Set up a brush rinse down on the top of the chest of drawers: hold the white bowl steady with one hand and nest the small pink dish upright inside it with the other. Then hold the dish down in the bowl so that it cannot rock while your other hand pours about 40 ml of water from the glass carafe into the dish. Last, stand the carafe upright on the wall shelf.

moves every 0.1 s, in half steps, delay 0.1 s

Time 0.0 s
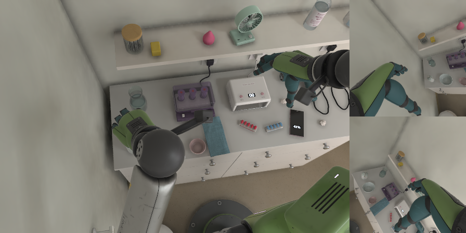C566 R566646336500600500443500582096t515488623i521606624m504606625r487607622l472604602e655638325 L485647302500600500557500418096t515512623i521394624m504394625r487393622l472396602e478646214

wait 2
Ri501500500r500489501l500498501
Ri502500500m501500500r500458494l502476507
Ri502500500m502500500r502437467l506446496
Rm502500500r503451448l507440468
Rl505463455
Rl501490466
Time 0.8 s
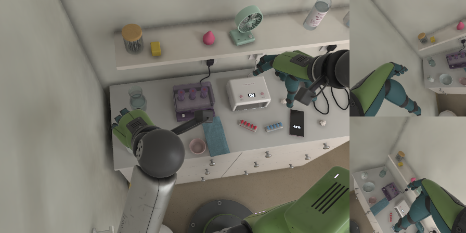C566 R566646336500600500443500582096t515488623i523605624m505606625r489549601l476561605e655638325 L485647302500600500557500418096t515512623i521394624m504394625r487393622l472396602e478646214

Rl500500486
Rr500500495l500501494
Lt500501499i500498499
Lt500508497i500491496m500495498r500498499
Lt499515492i500484491m500490494r500492495l499495497
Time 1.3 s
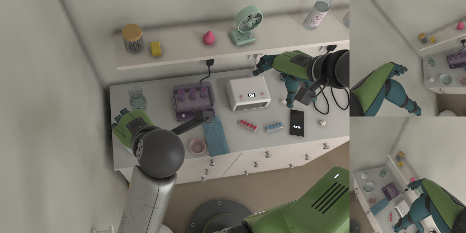C566 R566646336500600500443500582096t515488623i523606624m506606625r490540567l479539560e655638325 L485647302500600500557500418096t515512623i521394624m504394625r487393622l472396602e478646214

Lt501520487i500479485m500482487r500485490l499489492
Lt501517487i500484488m500482486r500483488l498483485
Lt500510491i500490490l499487488
Lm500493495r500492494
Lt499501498i500498497r500494495l499496495
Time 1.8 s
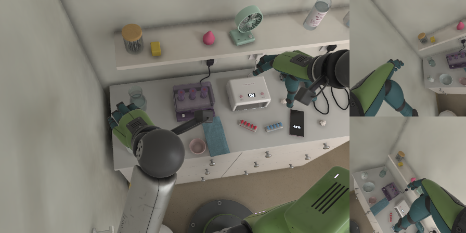C566 R566646336500600500443500582096t515488623i523606624m506606625r490540566l479539560e655638325 L485647302500600500557500418096t516534610i521374611m504374611r487376610l470382591e478646214

Ri500498501 Li500501501m500500501r500498499l500499498
R497520503500496500500t500506501i500491501m500494500 L493518502502498499500t500495504i500506504m500505504r500504503l501502502
R490552506501488502500t500511501i500486501m500488500 L482548508507494496500m500506505
R485580511501482504500t500512501i501488500m500488500 L472576514512492493500t500496504m500504503
R483596512501478504500t500513500i501490500m500488500e526546543 L468592515513490491500t500498501i500501501m500501500r500501501
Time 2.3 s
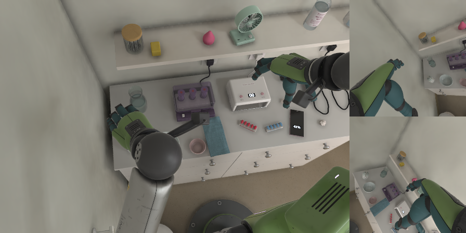C566 R565651337500600501440499580089t515494624i523596626m506600625r490540566l479539560e656641328 L483651303502600502559501419096t515533610i521375611m504374612r487374609l471381590e476649213

R481602512501476506500t500512500i500489500m500488500e525550541 L470600515515490489500t500491505i500505503m500503501
R480604514502476507500t500513500i500489500m500488500 L471604516515488489500t500499501i500499500m500501501
R478604513502478507500t500513500i500489500m500488500 L473604516514488491500t500494504i500502501m500503502
R478606513501478504500t500511500i500488500m500488500 L478606515514488491500t500504498i500498499m500499500
R478606515501478504500t500510500i500487500m500488500e509558537 L482606514515490489500
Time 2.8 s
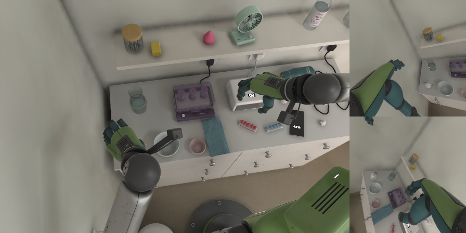C566 R560678341494600502424494565051t515514624i524578626m506581625r490540566l479539560e662655340 L476678308510598516567505426096t515527614i521378613m504377614r487375609l471381591e462672210

R478606515501476506500t500509500m500488500e508558533 L486608515515490489500m500498499
R478604513501478506500t500510500i500494500m500495500 L490608516514488491500e463684559
R478606513502478507500t500503500i500497500m500495500 L494610515514488491500e487694563
R478606515503478505500t500504500m500497500 L493610513513488489500e514682545
R480604514501478504500t500503499i500497499m500497499 L497608514513488489500e538664522
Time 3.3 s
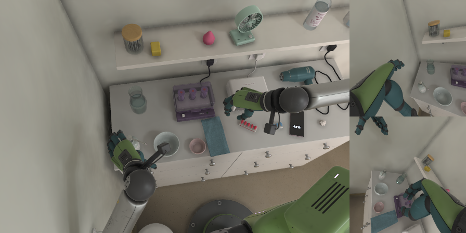C566 R553707345489599501413490548023t515528625i524564626m506566626r490540566l479539560e664671349 L473707313516593532575509434096t515530612i521377612m504376613r487375609l471381591e452717221

R478604513501476506500t501512497i499494498m500494498r500501498l500500498 L501610515515488489500e553648501
R478604513502476507500t500502499i500499499m500498499r500501500l500500499 L503610515514488491500
R480604514502478507500t500506498i499497499m500497499r500500498l500500499 L505608514514488491500
R500468492499506498500t501510497i499496499m500495498r500500497l501501497e501478494 L492502498500500500500
Rt501512497i499494499m500494498 L498502500
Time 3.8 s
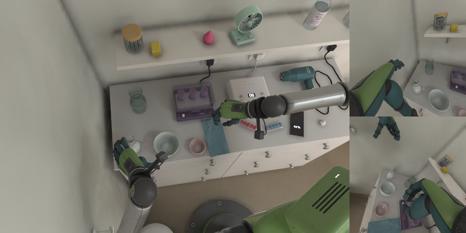C566 R547736348484599500405485527011t515534623i523560624m506561624r490540565l478539559e662690356 L473726315520589542580510441096t515530612i521377612m504376613r487375610l471381590e459745223

R507456489r500500497
Rt500505499m500499500r500500497l500500498
Rt500503499l500500498
R496510499500498500500t499485504i501507502m500508503r500500503l500500502 L503496505
R491540504501490502500t499485504l500499503 L516488520
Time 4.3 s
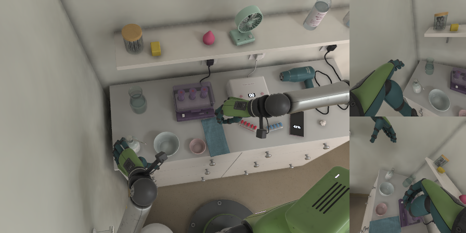C566 R549726347486599500407487534000t516545620i523556624m506555622r490540560l479540554e663684354 L473726315520589542580510441096t515531612i521377612m504376613r487375610l471381590e460745223

R488572507501482504500i501506501 L529482534
R487588511503478505500r500500502l500500502e497558512 L539480542
R485590511503478505500r500500502l500500502e496556509 L541484543e470412523
R486580509501482504500e494550507 L540490539e482454547
R490564508501486504500e495542505 L540496539
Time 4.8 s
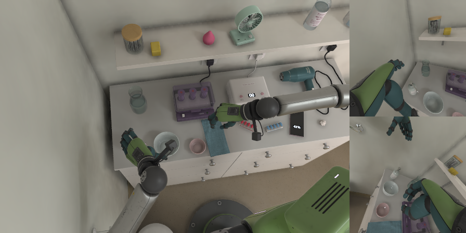C566 R546744349483599499403484519017t515531624i524563625m506563625r490540565l478539559e662696357 L481722324520589541580510441096t515531612i521377612m504376613r487375610l471381590e452727227

R490556506501486504500e495536503 L540498539500500498500
R488566507501484504500e491542504 L544498546503496497500
R485586511503480505500e485554503 L557502561510494494500e518530611
R482600514502476507500e481564502 L561504572514490491500e526530605
R483606512502474507500e478574499 L556506573522484487500e533534594
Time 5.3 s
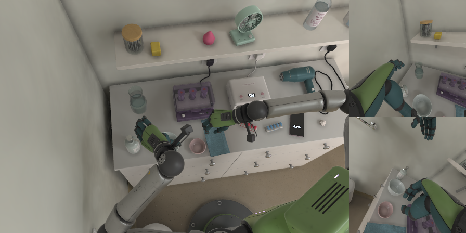C566 R543761350480598497402480505018t515530624i524563625m506563625r490540566l478539559e659708358 L492721334521588544581509443096t515531612i521377612m504376613r487375610l471381590e454732251

R485608511502474507500e479586493 L549510570525482483500
R487606509504472507500e481598485 L543518562525482483500
R490598508504474507500e482598479 L537526558527480484500
R495580505502478507500e485580478 L530536553527480482500
R497554503503486505500e488554483 L522544546525480481500
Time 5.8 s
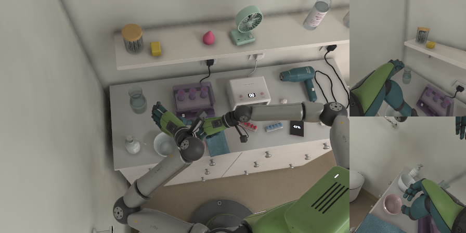C566 R538792353475597493406474479018t515530624i524563625m506563625r490540566l478539559e653731355 L507725355523572566591508459096t515531612i521377612m504376613r487375610l471381590e463742271

R498526501 L513554538525480483500
R500506500502498500500 L507556531524482485500
L502550519519486488500
L497536512512492493500
hold
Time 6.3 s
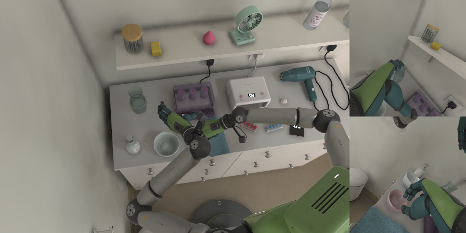C566 R538799353474596492408472472018t515530624i524563625m506563625r490540566l478539559e652739353 L510737365520552583597501476096t515531612i521377612m504376613r487375610l471381590e472757270

L500504500502498499500
hold
L500500500500500500500
Le506506501
Le527532500
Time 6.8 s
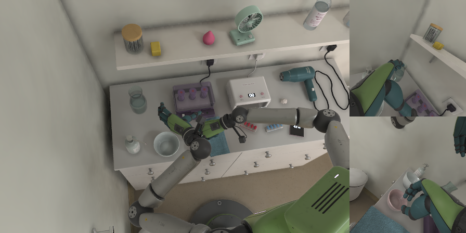C566 R538799353474596493408473472018t515530624i524563625m506563625r490540566l478539559e652739353 L510739366519550585598500478096t515531612i521377612m504376613r487375610l471381590e473758268

Le549554500
Le562560501
Le567558502
Le573556503
Le569546504
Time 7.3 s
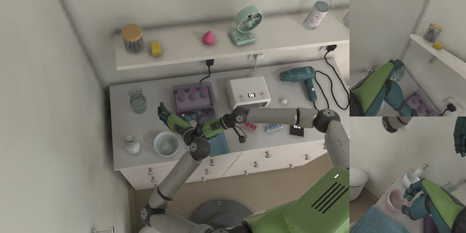C566 R538799353474596493408473472018t515530624i524563625m506563625r490540566l478539559e652739353 L510739366520550584597500478096t515531612i521377612m504376613r487375610l471381590e485771268

hold
hold
Le506504499
hold
hold
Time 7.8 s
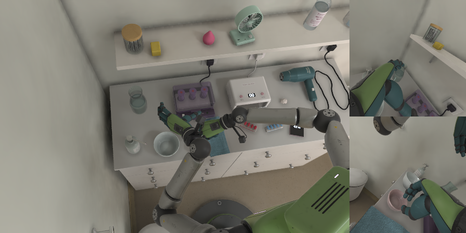C566 R538799353474596493408473472018t515530624i524563625m506563625r490540566l478539559e652739353 L510739366519550585598500478096t515531612i521377612m504376613r487375610l471381590e494777269

L489524477
L478548454
L469562435
L464566427e472506368
L462568421
